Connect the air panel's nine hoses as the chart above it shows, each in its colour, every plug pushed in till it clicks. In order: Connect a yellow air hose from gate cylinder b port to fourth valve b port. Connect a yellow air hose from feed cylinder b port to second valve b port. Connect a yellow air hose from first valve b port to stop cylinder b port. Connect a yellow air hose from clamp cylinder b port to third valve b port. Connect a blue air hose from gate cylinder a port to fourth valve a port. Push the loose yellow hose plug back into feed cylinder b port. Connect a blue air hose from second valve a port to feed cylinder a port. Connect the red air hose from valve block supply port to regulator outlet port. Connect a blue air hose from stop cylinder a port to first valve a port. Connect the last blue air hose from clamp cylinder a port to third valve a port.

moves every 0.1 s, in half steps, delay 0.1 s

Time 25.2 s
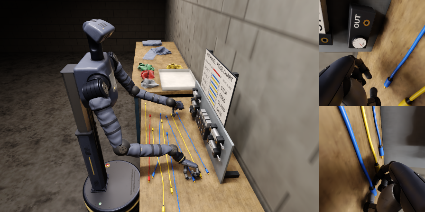C533 R556748426516573434597500523005t517533606i518562607m506543574r490540566l478539559e452685432 L545735599487577563402500480010t518471607i517435608m506456574r490460566l479461560e451683588

L500500500
Rt500499500i499500500
Rt501505497i502493496m500500499r500501499l501500499
Rt502514492i503485491m500500497r500500497l501500497
Rt503520488i505480487
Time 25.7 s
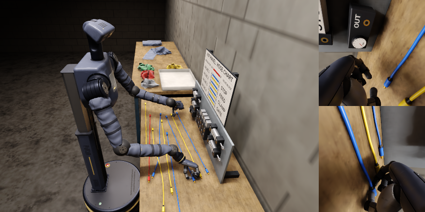C533 R556748426516573434597500523003t517534606i518560607m506543574r490540565l479539559e452686432 L545735599487577563402500480010t518471607i517435608m506456574r490460566l479461560e451683588

Rm500500497r500500497
R498502501t502521487i503479487m500500497r500500497l500500498
R497492499t503521487m500500497l501500498
R497482499i505479486m500500497r500500497l501501498
R499468503t502518489i503482488m500500497r500500497l500501498
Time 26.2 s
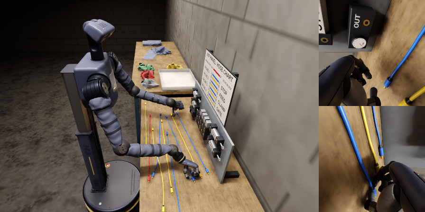C533 R555747426515573434597500523001t518535606i519559608m506543569r490540561l479539555e451686431 L545735599487577563402500480010t518471607i517435608m506456574r490460566l479461560e451683588

R499462506t501514491i502486491m500500497l500500498
R499474506t501509494i502490494m500500497r500501497l500500498
R499490503m500500497l500501498
Rt502508496
hold
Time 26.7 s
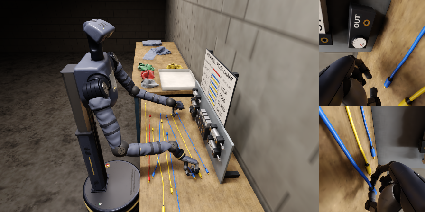C533 R555741427515573434597500523001t517535605i520559608m506544564r491541557l479541552e450685430 L545735599487577563402500480010t518471607i517435608m506456574r490460566l479461560e451683588

Rm500501499r499502499l500501499
R487500499500502500500
R468504494500504500500
R448508488500506500500
R430512487500510500500
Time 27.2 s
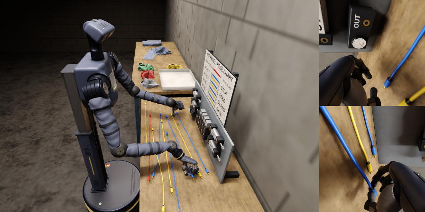C533 R551741426514573434598500521002t518534606i519558608m506544563r490542556l478542551e445687428 L545735599487577563402500480010t518471607i517435608m506456574r490460566l479461560e451683588

R429514488500512500500e447508486
R439518489500514500500t502511494i501489493r500501500
R458522489500512500500t502513493i501487492
R475524490500510500500t502510495i502490494m500501500
R487518491498506501500
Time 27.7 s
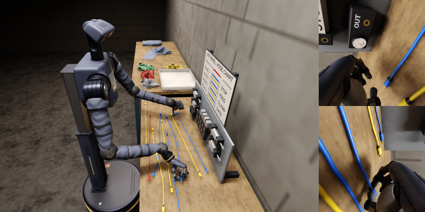C533 R535746423507574433599500511001t518535606i524558608m506545563r490543556l478542551e435688427 L545735599487577563402500480010t518471607i517435608m506456574r490460566l479461560e451683588

hold
Rt503512495i499488493
Rt502514492i500486491
Rt503517491i501484490
Rt502518490i500484489
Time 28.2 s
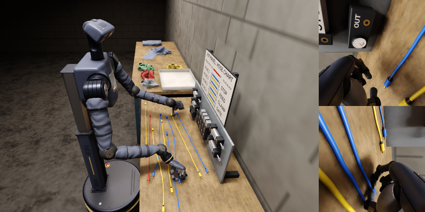C533 R534747422506573432600500509002t518534606i522558608m506545563r490543556l478542551e434689427 L545735599487577563402500480010t518471607i517435608m506456574r490460566l479461560e451683588

R498506501t503519488i501482487
R500504500500500500500t502519488i504482488
Rt502521488i504481488
R500502500t501518490i503483490m500499501r500500501l500500501
R500500500t501508496i502493495m500499505r500498504l501499504
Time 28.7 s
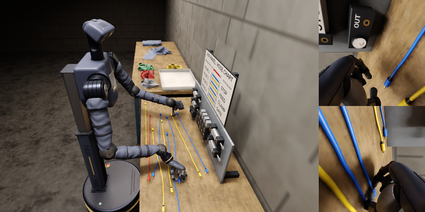C533 R534747422506573432600500509003t518534606i518558608m506545563r490543556l478542551e434689427 L545735599487577563402500480010t518471607i517435608m506456574r490460566l479461560e451683588

R501498502t500498500i500503499m500500508r500498508l501498507
Rt500494501i498507499m500499510r500498508l500498504
R499488503t499493502i498507500
R498472501t499494500r500499503l500500502
R504454500t500498499
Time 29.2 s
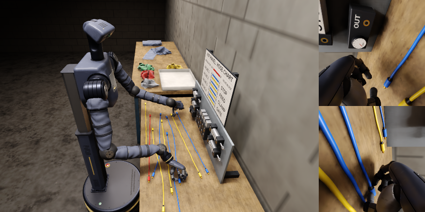C533 R534746423506573432600500509010t518529608i518565607m506544574r490540565l478540556e434689427 L545735599487577563402500480010t518471607i517435608m506456574r490460566l479461560e451683588

R514442503502498499500t500501499i500499500r500500501
R535440514503494501500i500499500l500500501
R558446525503492501500
R577458532503492501500
R584474537503492501500l501499501
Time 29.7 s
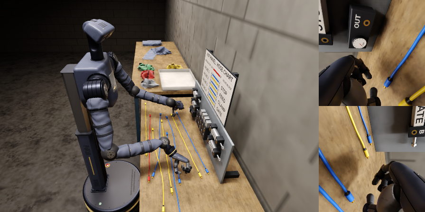C533 R543732426509574434599500513010t517529606i517565608m506543574r490540566l478540559e443687427 L545735599487577563402500480010t518471607i517435608m506456574r490460566l479461560e451683588

R584488537503492501500
R579500536504492500500
R564510526504492500500
R542520518503494501500
R522520510502496499500
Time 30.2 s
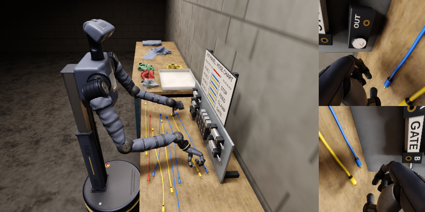C533 R564731435513576437598500520010t517529606i517565608m506543574r490540566l479539560e459683436 L545735599487577563402500480010t518471607i517435608m506456574r490460566l479461560e451683588

hold
R500502500
hold
hold
R516506507 L500516504501500502500
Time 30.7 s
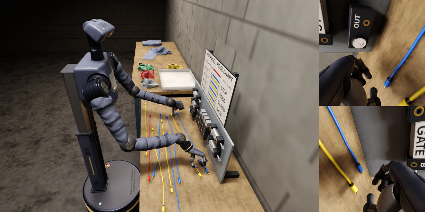C533 R565733436514577437598500521010t517529606i517565608m506543574r490540566l479539560e460683436 L545735599487577563402500480010t518471607i517435608m506456574r490460566l479461560e451683588

R542518514498500501500 L499540510504500502500
R558532521496498500500 L500552512506500501500
R559546522494498499500 L503550508506498501500
R544548517496498498500 L502538503504498500500
R525544510496498498500 L498526501
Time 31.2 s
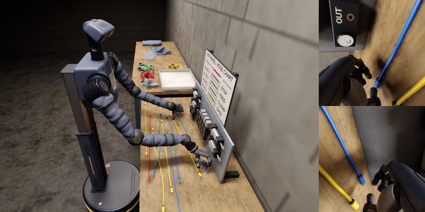C533 R577741440514575435598501522010t517529606i517565608m506543574r490540566l479539560e475675449 L545746601485574566402499479010t518471607i517435608m506456574r490460566l479461560e455682584

R512536504 L497516499
R505528504499498498500
R501518502
hold
hold
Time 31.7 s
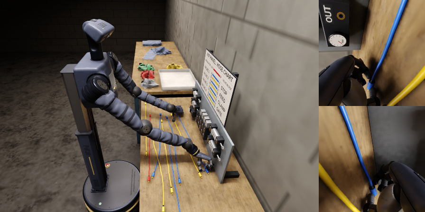C533 R580748441516573434597500523010t517529606i518565607m506543574r490540566l479539560e482669455 L545748601486574566402500479010t517471606i517435607m506456574r490460566l479461560e455682583

Rt501505500i501495500 L499506498501500502500t501495500i501505500
hold
hold
Ri500495500 Li500505500
hold
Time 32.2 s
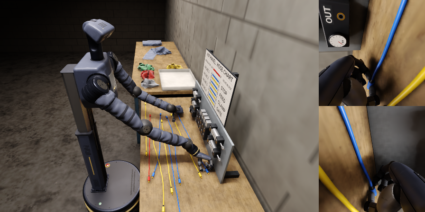C533 R580748441516573434597499523004t517533606i518561607m506543574r490540566l479539560e482669455 L545748601486573567402501479004t517466606i518438607m506456574r490460566l479461560e455682583

Rt500498500i500500501 Li500505500
Rt501506496i501493496m500500499r500500498l500500499 Lt501498498i501504498
Rt502515491i503485490m500500497r500500497l500500497 Lt502489494i503512493m500500497r500500497l500500498
Rt503521487i504480486l501500497 Lt503481488i504518487l501500497
Rt503520488i504481487m500500497r500500497 Lt503480488i504519487m500500497r500500497
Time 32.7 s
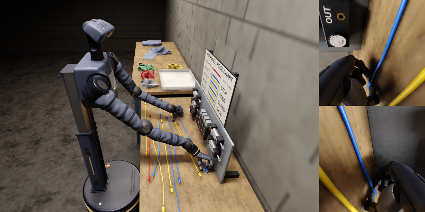C533 R580748441516573434597499523002t518534605i519559607m506543572r490540564l479539558e482669455 L545748602486573567402501479002t518465605i519440607m506456573r490460565l479461559e455682583

R498506501t503521488i503479487m500500497r500500497l501501497 Lt502479487i503521487m500500497r500500497l501499497
Rt503521487m500500497 L497506499m500500497r500500497
R500502500m500500497r500500497l500500498 L498502501t503479487m500500497l500500498
R499494498t503522486i504479486m500500497r500500497l500500498 L498494501m500500497r500500497l500500498
R497482499 L497484499
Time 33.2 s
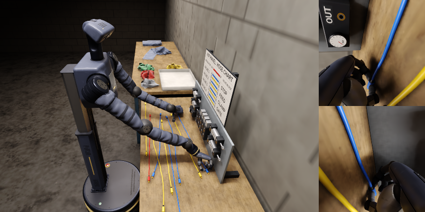C533 R580748441516573434597499523002t518534606i519559608m506544568r490540560l479540554e481670454 L545747601486573566402500479002t517465606i519441608m506456568r490460561l479460555e455682583

R498466504t503520487i504481486m500500497r500501497l500501498 L500468496t503481488i504519487m500500497r500499497l500499498
R496460505t502516490i503485489m500500497l500501498 L499460494t502485491i503516490m500500497r500499497l500499498e495498515
R498474504t501511494i502488493r500501498 L500474496t501489494i502512493l500499498
Rt501510495i502490494m500501498r499501498l500501499 Lt501491494i502510494m500499497r500499498l500499498
Rt501510494 Lm500499498
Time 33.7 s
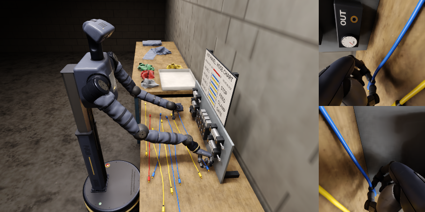C533 R579741442516574434597500523002t518534607i518558608m506544563r491541557l479541551e476674450 L545741600485573567402500479002t518465606i518441608m506456564r490459556l478459551e454682586

Rm500501499r499502499 Lm500499499r499498499
hold
R496498500 L497496499
R477488500 L491480501500502500500
R453476496 L479460501
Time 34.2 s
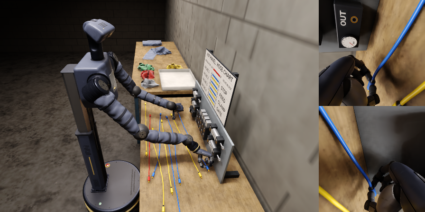C533 R579741442516573434597500523002t518534606i519558608m506545562r490543556l478541551e474676449 L545740600485573567402500479003t518466606i518441608m506455562r490457555l478458551e453682587

R431454496500502500500t501511494i502489493 L463440502
R420434496500504500500t501513493i502487492e421538446 L450428503500502500500t500489494i502510494
R412430499498504501500t502516491i503485490e425530448 L439430505t501487493i503512493
R411434501498504501500t502518489i502483488 L430440506500502500500t501484491i503515491
R407444502498506501500t503519488i502481486 L422456507501502502500t502483490i503517489
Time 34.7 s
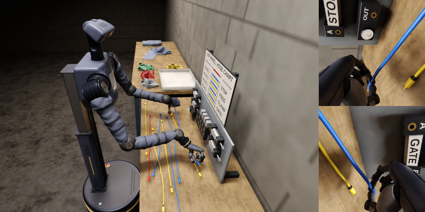C533 R559726441515573434598500521002t517534606i520558608m506545562r490543556l478541551e453686436 L533724601487574567402500481002t518465605i521441608m506455562r490457555l478458551e439685597

R401456503t503522486i504479484 L413468507501502502500t503482489i501518487
R394478505498506501500 L408486508501504502500t504479488i503521485e423498543
R392498504500506500500 L407504509t504479487e419492541
R395522506501506502500 L410526511500502500500t503479486e420492534
R403544507499506503500 L418546509500502500500
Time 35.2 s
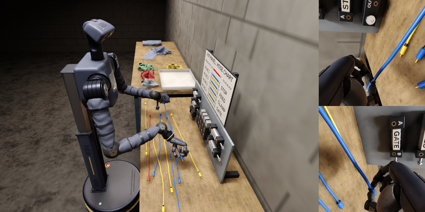C533 R532719443512573433598499517002t518534606i519558608m506545562r490543556l478541551e431690429 L509720603489573567401500484002t518465606i519441608m506455562r490457555l478458551e418684607

R419568506498506501500 L432568507501504502500t502479487i504520486
R435584505498506501500t503521486i504480485 L445582506t502483490i503516489
R454590505t502517490i503484489l500501499e465500508 L463584504500502500500t501488493i502512492m500499499r500499499l500499499
R473584503500504500500t501513493i502487492m500501499r500501499 L478580502498502501500t501491495i502510494
R488568500t501510495i502490494 L489566502t501489494i502512493r500499500
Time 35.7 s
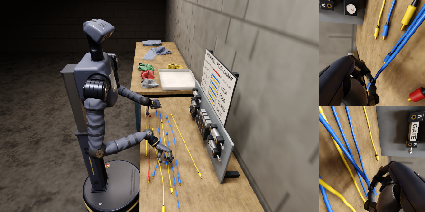C533 R513739444509573432599500513002t518534606i519558608m506545562r490543555l478542550e418691431 L494739604491573568401500487003t518465606i518441608m506454562r490457555l478458550e406684607

R496550500t501510494i499489493 L497550499500502500500t501490495i502510494l501500501
R498526501t503510495 L499528498t501489494i502511493m500501501
Rt503512494i500488493m500499501r500500501l500500501 Lt501491495i502510494
Lt501490495l500501500
Rt502515492i503486492 Lt502487493i503513492
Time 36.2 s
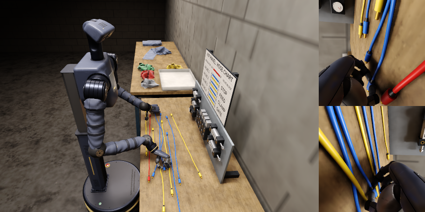C533 R512747444509573432599499512002t517534606i519558608m506545562r490543555l478542550e418691433 L493748605492573568401500488003t518466606i518441608m506455562r490456556l478457551e406685606

R500504500t502517491i503483490 Lt501485492i503515491r500501500
hold
Rt503519489i504481488 Lt502483490i504517489
Rt504522486i505479485 Lt502481488i503519487
Rt504524485i505478484 Lt503479487i504520485
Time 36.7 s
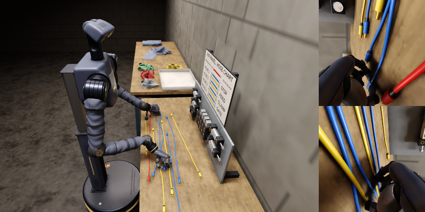C533 R512748444509573433599499512002t516534606i518558608m506545562r490543556l477542551e418691433 L493748605492573568401500488002t518466606i518441608m506455562r490457556l478458550e406685606

hold
Lt502482490i503517489
R500502500t504519489i504483488m500500502r500499501l501499502 Lt500493496i501507496
R500500500t502507496i501495495m500498507r500498506l501499503 L500500500t500501500i500499500
R500500500500500500500t501496500i499505499m500500508l501497507 Lt500502500i500498500
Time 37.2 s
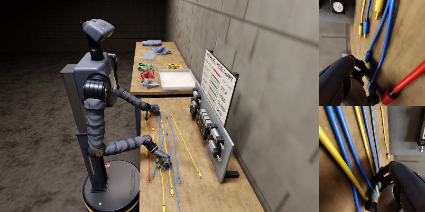C533 R512747444509573433599499512002t517534606i518558609m506545563r490543557l478542552e418691433 L493748605492573568401500488002t518466606i518441608m506455562r490457556l478458550e406685606

R500498500t501494500i499507499m500501507r500499504l500498504 L500498500t500504501i500497500
R500484500t501493501i499507500m500500505r500500502l500499502 L500484500t500505501i500496500
R500466500t501495501m500499504r500500502l500500502 L500468500t500504500i500496500
R508448497t500498500i500501500 L504452500500498500500t500501500i499497500m500501505r500502504l501501503e505492516
R520436497500498500500t500501500r500500502 L514442496m500501506r500501504
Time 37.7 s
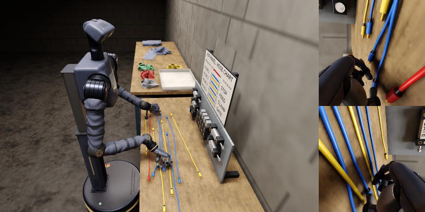C533 R512743444509573433599499512012t518528607i517566607m506543573r490541563l478540557e417691431 L493743605492573567401500488011t517471606i518436608m506455563r490457556l478458550e406684608

R545438493501496502500r500500502l501500501 L533444489497496499500m500500506r500502507l501502506
R573446488503496501500i500499500l501500501 L552454484m500500506l500501503
R589460484503496501500r500499501e574496494 L566466480498494501500t500501500m500500505r500500504
R596474485503496501500r500499501e581492497 L571476477498494501500m500501504r500500502l500500502
R598484483503496501500 L571486477497496499500m500500502r500500502
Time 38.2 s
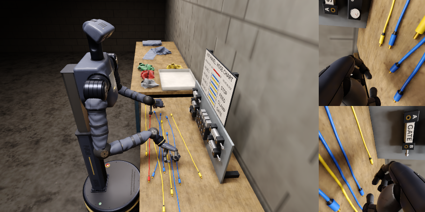C533 R529729441510574434599500515010t518529607i518565607m506543574r490541565l479539559e433690430 L505731601489575566401500484010t517471607i517435608m506456572r490459563l478460556e418687603

R596492485503494501500 L569492478497496499500r500500502
R598498486503494501500 L569498478497496499500m500500501r500500502l501500502
R598506486503494501500 L570504475497496499500
R590516486 L566512478499496498500
R579526486503496498500 L558518480499496498500
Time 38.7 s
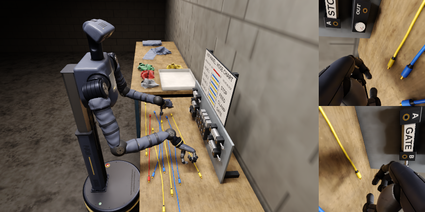C533 R555728437512576436598501520010t518529607i518565607m506543574r490540566l479539559e454685434 L524730595486576564402499480011t517471607i517435608m506457574r490459566l479461559e435688592

R557532493503496498500 L541524486
R533534496502496499500 L524526492497498499500
R513522499 L508518497
R503508501 L502504499499500498500
hold
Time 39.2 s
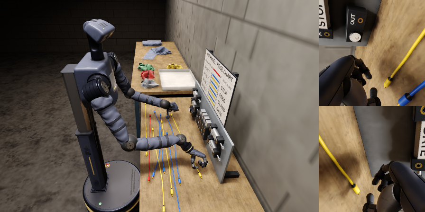C533 R567735436514577437598500522010t518529607i518565607m506543574r490540566l479539559e461682437 L532735592485577562403499478011t517471607i517435608m506457574r490459566l479461559e441687588

hold
R500526493497500499500 L499526506503500501500
R503550486494500499500 L499550510506500501500
R503554489494498499500 L500554507506500501500
R501542494494498499500 L502542503506500501500
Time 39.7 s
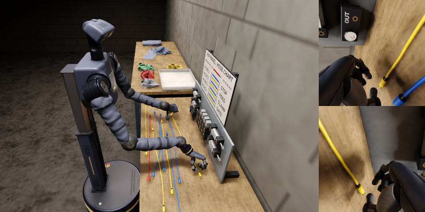C533 R567742434514575436598500522010t518529607i518565607m506543574r490540566l479539559e463682439 L532742593485575564403500478011t517471607i517435608m506457574r490459566l479461559e442687586

R499532498 L498532501
R498524501 L497522499502502499500
R498512501499500498500 L498512501
L500506500500500500500
Lt501500500
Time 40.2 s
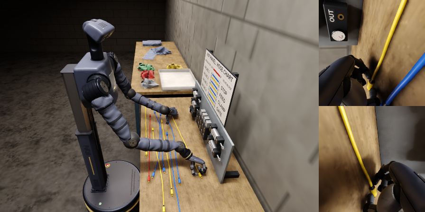C533 R567748434516573434597500523010t517529606i518565607m506543574r490540566l479539559e464682442 L532748594486573566402500478010t517471606i518435607m506457574r490459566l479461559e443687584

hold
Rt501501500i500499500 Lt501498500i500501500
Rt501504500i501496500 Lt501495500i501504500
hold
Rt501504500i501495500 Li501505500
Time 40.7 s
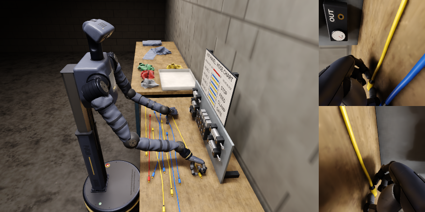C533 R567748434516573434597500523007t517531606i518563607m506543574r490540566l479539559e464682442 L532748594485573566402500478007t517469606i518436607m506457574r490459566l479461559e443687584

Ri500496500 Li500505500
Ri500496500
Rt500497500i500498500 Lt500503500i500504500
Rt501503498i501495498m500500499r500500499 Lt501497498i501505498m500500499r500500499
Rt502513493i503487492m500500497r500500497l500500498 Lt502487493i503512493m500500497r500500497l500500498
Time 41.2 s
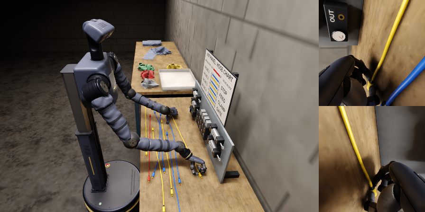C533 R567748434516573434597499523004t517532606i518560607m506543574r490540566l479539559e464682442 L532748594486573566402501478004t517468606i518440608m506457574r490459566l479461559e443687584

Rt503521488i504481487 Lt503479488i504519487
Rm500500497r500500497l501500497 Lt503480488m500500497r500500497l501500497
Rt503521488i503479487m500500497r500500497 Lt503479487i503521486m500500497r500500497
R499504498m500500497l501501498 L497504499m500500497l501499498
R501496497t503521487i504479486m500500497r500500497l500500498 L497498499m500500497r500500497l500500498
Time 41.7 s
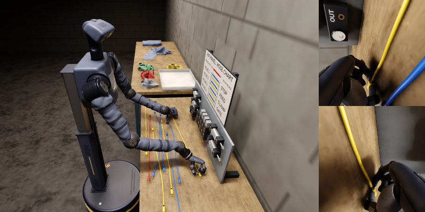C533 R567748434516573434597499523001t518534606i518559608m506543569r490540562l479540556e464682442 L532748594486573566402500478002t518465606i519441607m506457569r490460562l479461556e443687584

R501488497m500500497l500500498 L498488501m500500497l500500498
R500472500m500500497r500501497l500500498 L499474498m500500497r500500497l500500498e499498513
R496460505t501517489i503483489m500500497r500501497l500501498 L500460496t501483489i504517489m500500497l500499498
R497468507t500513492i502487492m500500497l500501498 L500468496t499487492i502513492m500500497r500499497l500499498
R498486504t500510494i502490494r500501498l500501498 L501486497t499490494i502510494m500500497l500499498
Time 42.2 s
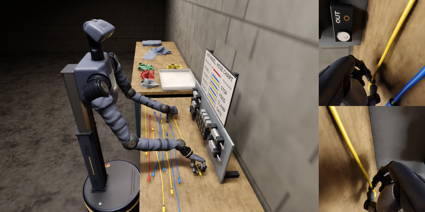C533 R567742434516573434597500523001t519534607i520558608m507543565r490541558l479540553e462683439 L532742593485573566402500478002t520466607i518442608m507457565r490460558l479460553e442687586

Rm500501498l500501498 Li500510494m500499498r500499498
Rt502508496 Lt502492496r500499499l500499499
Rt503508496m500502499r499502499
hold
Lm500499500r499498499
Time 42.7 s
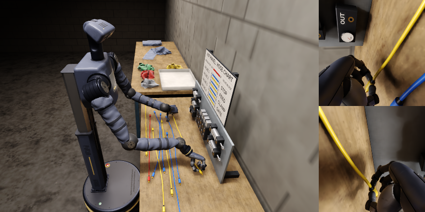C533 R567741434515573434597500523002t517535606i520558608m507545562r490543556l478542551e462683439 L532741593485573566402500478002t518465606i518442608m507456562r490458556l478458551e443687586

hold
R498482501 L499482498
R493450504 L494450494
R487420506 L490420487
R479404508498500501500t503510495i500489493m500500501e485500469 L486404478t501490495i502511494
